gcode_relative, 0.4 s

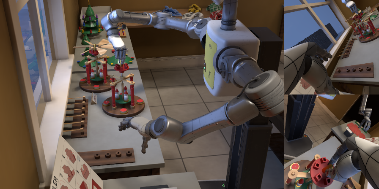R 542 -334 297, 1 -1 -100, -42 91 -1, 2, tips 16 37 134, 17 63 135, 7 48 68, -11 46 60. L 472 352 253, 27 -32 -91, -58 70 -42, 104, tips 9 10 133, 25 -112 135, 6 -113 135, -11 -113 131. Base. Camera 468 1440 1015, -2 -89 -47, -100 3 -2

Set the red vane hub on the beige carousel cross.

T1 G91 G1 X0.4 Y-0.5 Z-12.2 A0.0 B0.0 C0.0 S0.0
